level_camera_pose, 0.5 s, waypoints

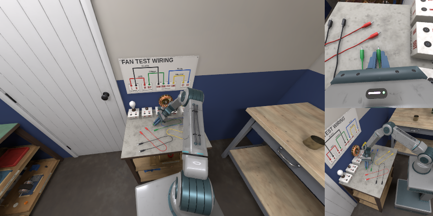R -62 745 622, -67 70 -25, -35 0 94, 12. Base. Head -16 42. Camera 771, 0 67 74, 100 0 0
R484686405433570475465500594012 B500500500 E500500

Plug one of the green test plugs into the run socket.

R491669406435575513454447571000 E500499
